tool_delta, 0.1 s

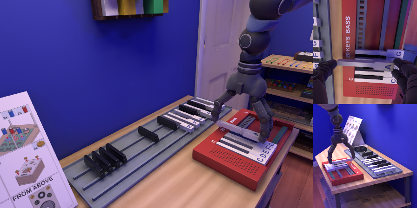R 254 350 561, -2 100 0, 73 1 -69, 139, tips 0 -81 177, 15 81 178, -15 81 178. Base. Camera 438, -1 43 90, 100 3 0

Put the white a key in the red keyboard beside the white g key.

R536528500499501500485t500510502i500492502m500492502 B500500500
